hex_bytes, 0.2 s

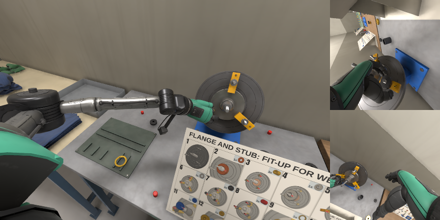R 336 -26 266, 0 100 0, 43 0 90, 96, tips 15 -12 123, 21 106 124, 4 106 125, -13 107 122, -28 104 102. L 154 392 442, 35 50 79, -85 -17 49, 49, tips 16 -14 124, 24 -79 125, 7 -79 125, -10 -40 65, -22 -39 59. Base. Head 26 39. Camera 568, -1 65 76, 100 1 0

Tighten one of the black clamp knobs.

8008008008008008000008008008008008008008008008008008008008008008007FF7FD7FB7FA8013D07C7800800800800800800800800800800800800800800800800800800800800
